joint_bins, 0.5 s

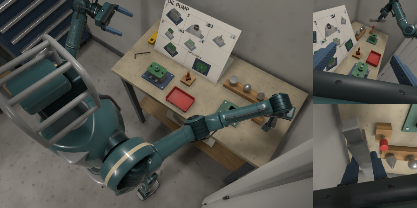R joints 62 3 37 63 -25 -98 -59, 624 -439 157, 34 -6 -94, -35 92 -19, 25. L joints 23 43 19 108 -73 87 -35, 447 279 330, 40 -88 -27, -90 -43 4, 110. Torso joints 493. Base. Camera 70 -419 1100, 23 36 -90, 72 -69 -9

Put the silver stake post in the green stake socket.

138 122 84 132 101 93 97 0 129 128 128 128 128 128 129 255 127 128 128 128
